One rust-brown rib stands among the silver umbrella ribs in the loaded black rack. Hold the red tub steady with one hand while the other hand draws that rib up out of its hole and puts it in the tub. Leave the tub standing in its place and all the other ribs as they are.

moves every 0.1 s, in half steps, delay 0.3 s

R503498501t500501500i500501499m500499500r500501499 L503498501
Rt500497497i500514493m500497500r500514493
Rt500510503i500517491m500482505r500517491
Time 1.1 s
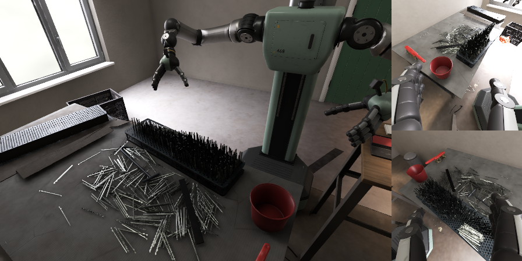C535 R465591478501566425400499497126t500425645i523574647m500574647r477574647e501565593 L610595388419559504505500600126t500576645i523426647m500426647r477426647e729575423

Rt500528508i500517491m500482505r500517491
Rt500528508i500516489m500482504r500516489
Rt500529505i500513490m500481502r500513490
Rt500529503i500510492m500481502r500510492
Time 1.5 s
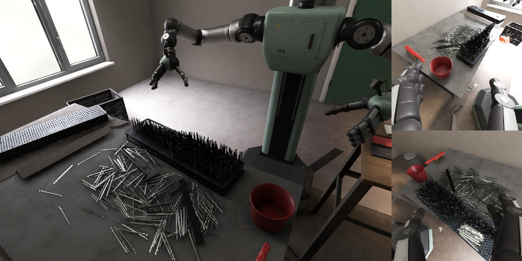C535 R465591478501566425400499497110t500433647i523589639m500561650r477589639e501565593 L610595388419559504505500600126t500576645i523426647m500426647r477426647e729575422

Rt500528500m500481500
Rt500523499m500485499
Rt500518496m500490498
Rt500514495m500492498
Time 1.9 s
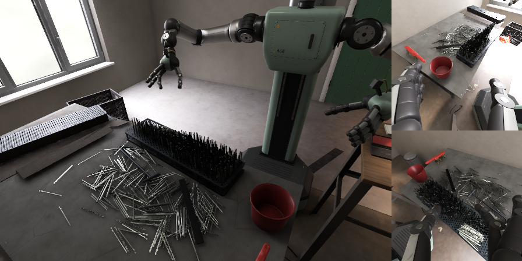C535 R465591478501566425400499497055t500466654i523603629m500539653r477603629e501565593 L610595388419559504505500600126t500576645i523426647m500426647r477426647e729575422

Rt500513495m500493498
Rt500512493m500494497
Rt500511493m500495497
Rt500507495m500495497
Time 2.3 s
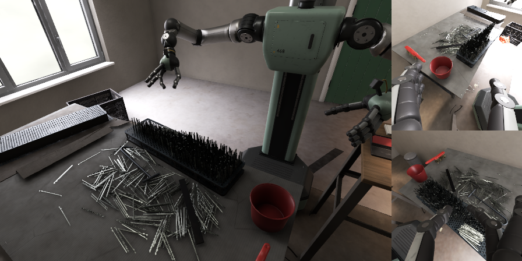C535 R465591478501566425400499497024t500485649i523603628m500526650r477603628e501565593 L610595388419559504505500600126t500576645i523426647m500426647r477426647e729575422

hold
R503496503
hold
hold
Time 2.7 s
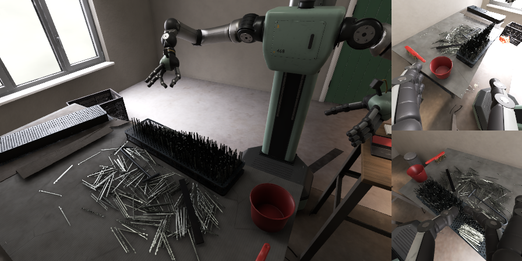C535 R465591478501566425400499497007t500495643i523603628m500520647r477603628e501565593 L610595388419559504505500600126t500576645i523426647m500426647r477426647e729575422

hold
L503500501
R503500501e500494500 Le499498503
Re503488501 L503500501e500494504
Re503482503 Le500488506
Re504478505 Le500486506
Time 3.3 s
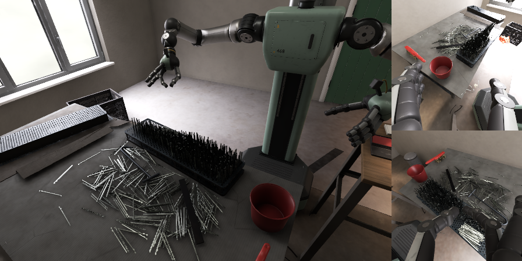C535 R465591478501566425400499497007t500495643i523603628m500520647r477603628e501565593 L610595388419559504505500600126t500576645i523426647m500426647r477426647e729575423

Re506474504 Le499484509
Re506472504 L503502501e499482509
Re506470504 Le499480509
Re506470504 Le499480509
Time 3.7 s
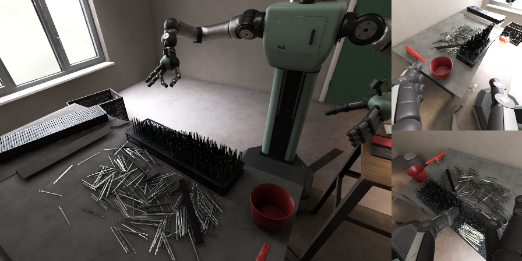C535 R465590478501566425400499497007t500495643i523603628m500520647r477603628e502560594 L610595388419558504505500600126t500576645i523426647m500426647r477426647e729572424

Re506468504 Le497478510
Re506466504 Le497476510
R503498501e505464502 Le497474510
Re503466503 Le497478508
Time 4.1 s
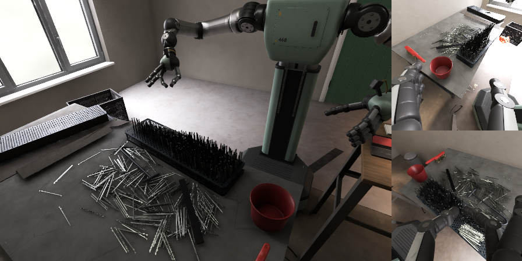C535 R465591478501566425400499497007t500495643i523603628m500520647r477603628e504554595 L610595388419558504505500600126t500576645i523426647m500426647r477426647e729567426

Re503472501 Le499482507
R503498501e503480501 Le498486505
Re500484500
hold
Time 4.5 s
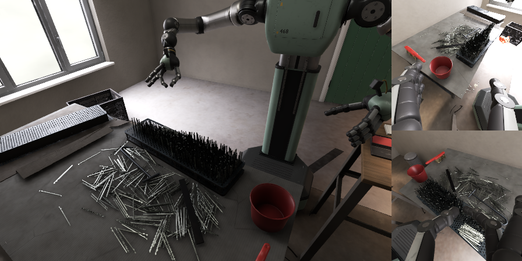C535 R465591479501566425400499497007t500495643i523603628m500520647r477603628e504547596 L610595388419558504505500600126t500576645i523426647m500426647r477426647e729562428

hold
hold
L503496501
hold
hold
